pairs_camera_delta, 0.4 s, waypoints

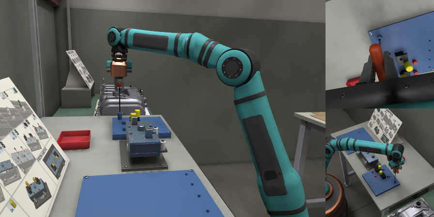R -198 -94 1180, -3 97 23, 99 0 14, 17. Camera 1241, 3 -97 -23

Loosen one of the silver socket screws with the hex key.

position x=+16 y=-8 z=-63 rotation rx=-1.4 ry=+42.3 rz=+9.9 grip=-17
